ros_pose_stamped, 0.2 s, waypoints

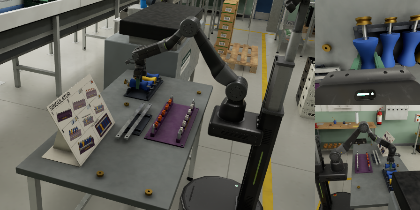R 665 -76 75, 0 0 -100, 1 -100 0, 34. Base. Camera 82 1790 916, 21 -87 -44, -96 -28 9
pose: {position: {x: 0.6649, y: -0.0763, z: 0.0752}, orientation: {x: 1.000, y: 0.003, z: -0.001, w: 0.002}}
gripper: {position: 0.0345}
base: {forward: 0.0000, left: 0.0000, turn_left: 0.000}

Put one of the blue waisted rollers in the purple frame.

pose: {position: {x: 0.6505, y: -0.0600, z: 0.1158}, orientation: {x: 1.000, y: 0.003, z: -0.001, w: 0.002}}
gripper: {position: 0.0245}
base: {forward: 0.0000, left: -0.0001, turn_left: 0.000}
